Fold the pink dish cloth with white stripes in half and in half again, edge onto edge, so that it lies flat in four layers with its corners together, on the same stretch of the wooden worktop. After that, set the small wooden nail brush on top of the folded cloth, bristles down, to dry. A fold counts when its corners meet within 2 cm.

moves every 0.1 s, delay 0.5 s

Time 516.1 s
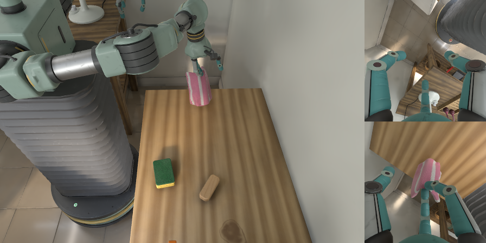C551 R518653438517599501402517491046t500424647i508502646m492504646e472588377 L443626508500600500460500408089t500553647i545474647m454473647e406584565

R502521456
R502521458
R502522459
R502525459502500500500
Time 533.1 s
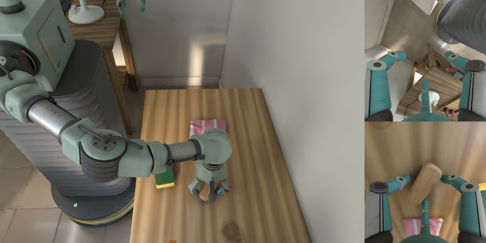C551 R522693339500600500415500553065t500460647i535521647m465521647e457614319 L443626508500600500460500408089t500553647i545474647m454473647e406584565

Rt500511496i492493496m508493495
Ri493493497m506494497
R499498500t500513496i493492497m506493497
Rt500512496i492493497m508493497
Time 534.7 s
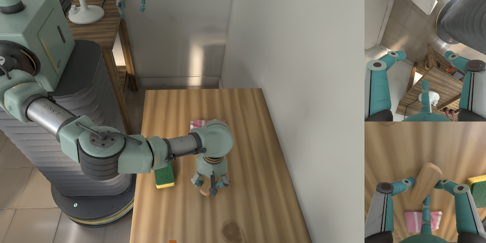C551 R522686344500600500415500553039t500468646i520515645m480515644e458610320 L443626508500600500460500408089t500553647i545474647m454473647e406584565

R501499564
R501499563
R501501559
R500508549
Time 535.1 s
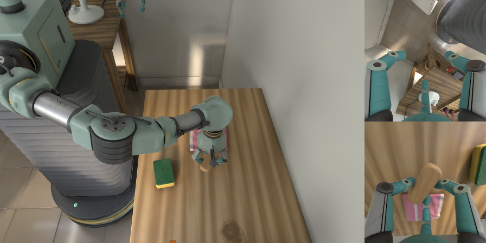C551 R523684365500600499415500553039t500468646i520515645m480515644e464610330 L443626508500600500460500408089t500553647i545474647m454473647e406584565

R500516537
R500520521
R499519509
R499512502501500499500
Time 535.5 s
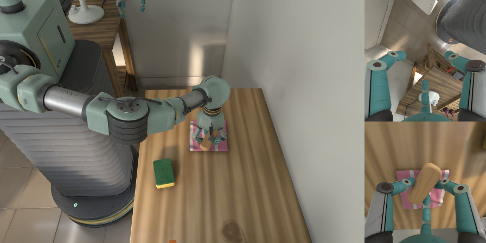C551 R524685389500600499415500553039t500468646i520515645m480515644e469611344 L443626508500600500460500408089t500553647i545474647m454473647e406584565

hold
hold
hold
R499499499t500509497i497495498m503494498
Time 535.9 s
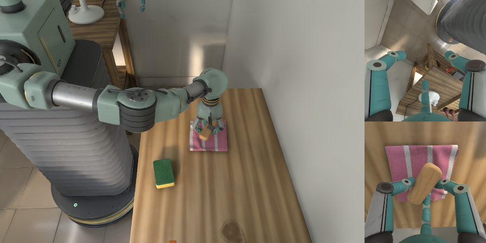C551 R524690396499600499415500553039t500468646i520515645m480515644e471615353 L443626508500600500460500408089t500553647i545474647m454473647e406584565

Rt500503499i499498499m501498499
Rt500499500i501500500m499500500
Rt500498500i502501500m498501500
Rt500497500i503502500m497502500
Rt500497500i504502500m496502500
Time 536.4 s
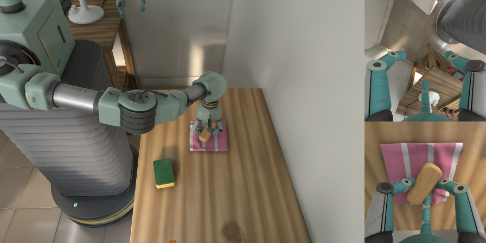C551 R524692397500600500415500553040t500467647i520516644m480516644e471616352 L443626508500600500460500408089t500553647i545474647m454473647e406584565

Rt500489500i514506502m486506502
Rt500482500i521509502m479509502
Rt500485500i519508502m481508502
Ri512505500m487505500
Ri506502500m494502500
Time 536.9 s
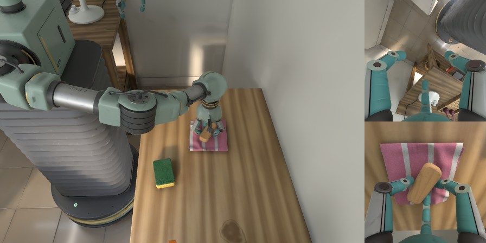C551 R524692396500600500415500553048t500463647i524518645m477518645e471616352 L443626508500600500460500408089t500553647i545474647m454473647e406584565

hold
hold
hold
hold
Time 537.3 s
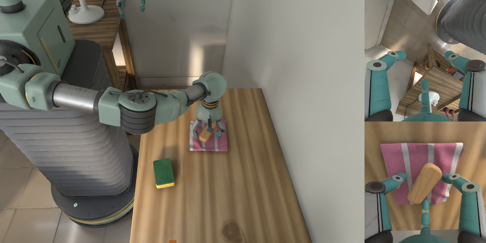C551 R524692396500600500415500553087t500447647i544526647m456526647e471616352 L443626508500600500460500408089t500553647i545474647m454473647e406584565

hold
R499497499
R499490499
R498480499
R497467499
R494456498
R488447497
R481444496
